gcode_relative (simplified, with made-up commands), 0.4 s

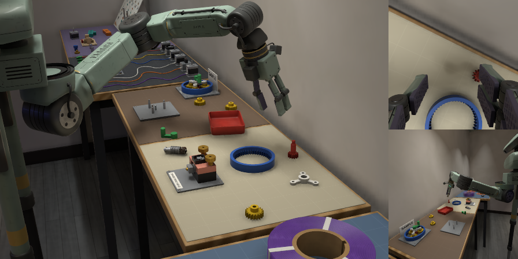R 784 -80 128, 32 0 -95, 42 -90 14, 60. Base. Camera 248 -1211 592, 25 89 -39, 96 -29 -4

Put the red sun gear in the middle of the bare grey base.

G91 G1 X41.8 Y-58.0 Z-17.9 A7.5 B1.0 C-7.4 S60.0
